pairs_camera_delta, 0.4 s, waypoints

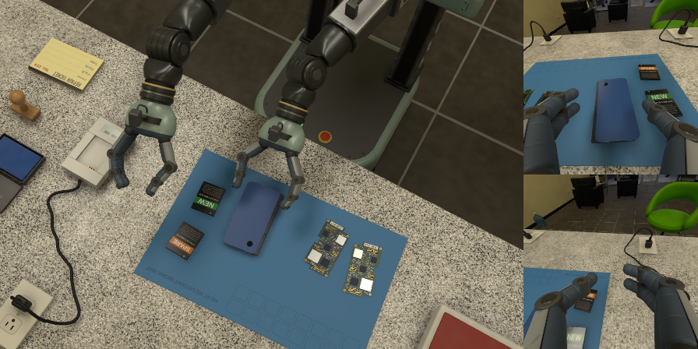R -220 15 1032, -24 96 11, -96 -26 12, 36, tips 0 -27 146, 12 25 146, -12 26 146. L 1 33 1139, -34 93 11, -89 -36 27, 89, tips 0 54 146, 12 -53 147, -12 -52 147. Camera 1117, 3 -42 -91

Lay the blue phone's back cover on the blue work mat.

R: position x=+0 y=+0 z=+0 grip=+1 thumb thumb_x=+0 thumb_y=+0 thumb_z=+0 index index_x=+0 index_y=+0 index_z=+0 middle middle_x=+0 middle_y=+0 middle_z=+0 | L: position x=-5 y=+19 z=+38 rotation rx=-0.1 ry=+0.6 rz=+1.2 grip=+1 thumb thumb_x=+0 thumb_y=+1 thumb_z=+0 index index_x=+0 index_y=-1 index_z=+0 middle middle_x=+0 middle_y=-1 middle_z=+0
